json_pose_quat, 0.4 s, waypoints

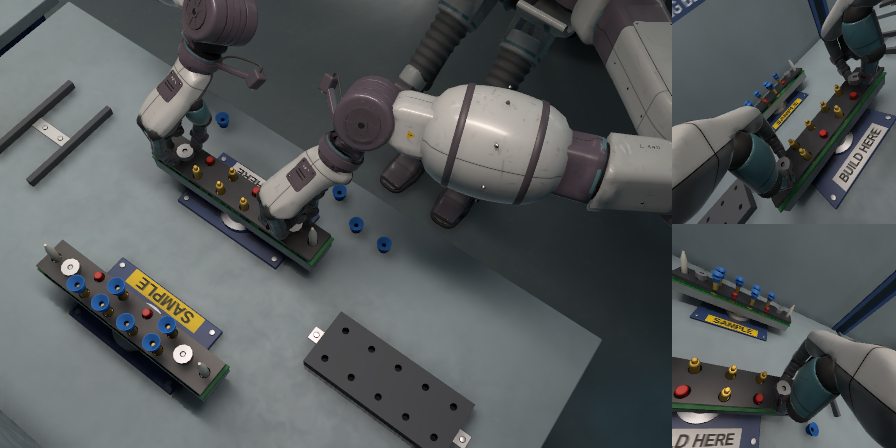R 752 -143 102, 0 1 -100, 95 -31 -1, 8, tips 20 38 153, 24 78 155, 9 54 83. L 741 86 102, 1 3 -100, -95 32 0, 8, tips 22 -39 153, 23 -79 154, 9 -54 83. Base. Camera 1088 429 1058, -36 -27 -89, -63 78 2
{"right": {"position": [0.752, -0.143, 0.102], "rotation": [0.005, -0.811, -0.586, -0.001], "gripper": 0.008, "thumb": [0.020, 0.038, 0.153], "index": [0.024, 0.078, 0.155], "middle": [0.009, 0.054, 0.083]}, "left": {"position": [0.741, 0.086, 0.102], "rotation": [0.014, -0.583, 0.812, 0.008], "gripper": 0.008, "thumb": [0.022, -0.039, 0.153], "index": [0.023, -0.079, 0.154], "middle": [0.009, -0.054, 0.083]}, "base": [0.000, 0.000, 0.000]}

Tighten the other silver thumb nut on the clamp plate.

{"right": {"position": [0.753, -0.143, 0.102], "rotation": [-0.005, -0.903, -0.429, 0.005], "gripper": 0.000, "thumb": [0.023, 0.047, 0.151], "index": [0.025, 0.070, 0.153], "middle": [0.009, 0.055, 0.079]}, "left": {"position": [0.742, 0.087, 0.102], "rotation": [0.008, -0.426, 0.905, 0.001], "gripper": 0.000, "thumb": [0.023, -0.054, 0.149], "index": [0.025, -0.065, 0.150], "middle": [0.009, -0.055, 0.079]}}
